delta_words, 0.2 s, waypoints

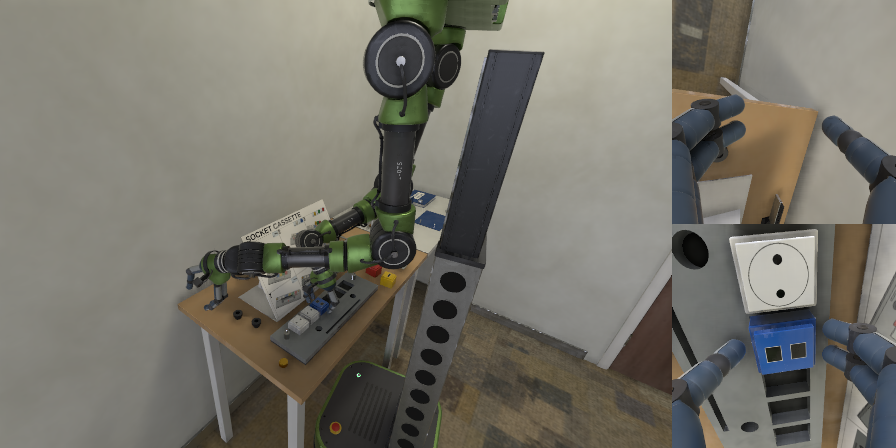R -9 721 814, -6 99 10, -82 -11 57, 62, tips 0 -40 146, 12 39 146, -12 39 146. L -346 606 697, -50 87 7, -79 -48 37, 62, tips 0 40 145, 12 -39 146, -12 -39 147. Base. Camera 1568, 3 46 89, 100 -6 0

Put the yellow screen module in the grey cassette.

R right 7 up 28 away 5 tipaway 0 open 4t500498500i500502500m500502500 L right 0 open 1t500500500i500499500m500499500 B500500500
